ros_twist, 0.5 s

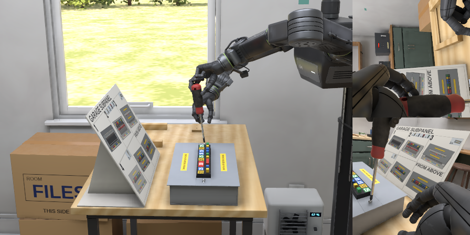R 511 9 114, -3 59 -81, 94 28 17, 18, tips 13 24 104, 20 54 105, 5 55 105, -8 34 56, -18 33 50. L 559 126 251, 54 42 -73, -65 76 -4, 26, tips 12 -20 104, 20 -59 105, 4 -58 105, -8 -36 47, -18 -35 43. Base. Camera 861 1698 619, -14 -95 -27, -99 15 -1

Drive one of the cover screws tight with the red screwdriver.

right_twist: {linear: {x: 0.000, y: 0.000, z: 0.000}, angular: {x: 0.00, y: 0.00, z: 0.00}}
right_gripper: {position: 0.018}
right_thumb: {thumb_x: 0.000, thumb_y: 0.000, thumb_z: 0.000}
right_index: {index_x: 0.000, index_y: 0.000, index_z: 0.000}
right_middle: {middle_x: 0.000, middle_y: 0.000, middle_z: 0.000}
right_ring: {ring_x: 0.000, ring_y: 0.000, ring_z: 0.000}
right_little: {little_x: 0.000, little_y: 0.000, little_z: 0.000}
left_twist: {linear: {x: 0.001, y: -0.002, z: -0.009}, angular: {x: 0.00, y: 0.00, z: 0.00}}
left_gripper: {position: 0.011}
left_thumb: {thumb_x: 0.000, thumb_y: 0.000, thumb_z: 0.000}
left_index: {index_x: 0.000, index_y: 0.000, index_z: 0.000}
left_middle: {middle_x: 0.000, middle_y: 0.000, middle_z: 0.000}
left_ring: {ring_x: 0.000, ring_y: 0.000, ring_z: 0.000}
left_little: {little_x: 0.000, little_y: 0.000, little_z: 0.000}
cmd_vel: {linear: {x: 0.000, y: 0.000}, angular: {z: 0.000}}
